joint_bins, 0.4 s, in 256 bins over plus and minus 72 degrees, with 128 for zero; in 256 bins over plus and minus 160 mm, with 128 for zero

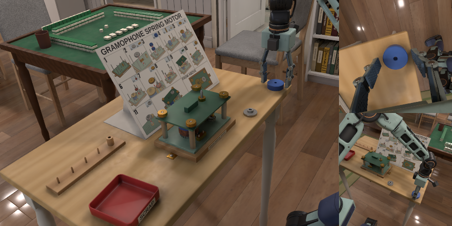R joints 32 42 -36 99 31 49 25, 296 -438 33, -1 -1 -100, -96 28 1, 75. Torso joints 279. Camera 189 698 611, 36 -77 -53, -92 -37 -10

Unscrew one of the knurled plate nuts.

126 126 126 128 127 131 131 138 128
